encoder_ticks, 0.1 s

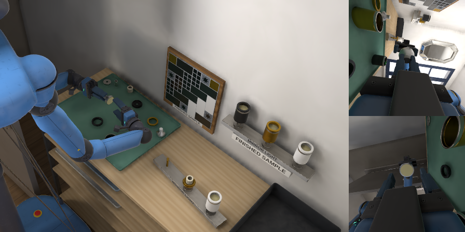R joints 11 12 67 89 -93 -12, 519 -77 163, 15 99 0, 0 0 -100, 70. L joints 3 10 69 91 -84 -11, 519 14 165, 15 -99 0, 0 0 100, 17. Torso joints 808. Base. Camera -368 -1126 1573, 54 42 -73, 68 -73 8
2178,2181,2805,3066,993,1916,70,2079,2165,2830,3085,1088,1920,17,808,0,0,2048

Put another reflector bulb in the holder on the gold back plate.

2173,2179,2809,3067,998,1918,70,2079,2166,2829,3086,1088,1920,12,808,0,0,2048
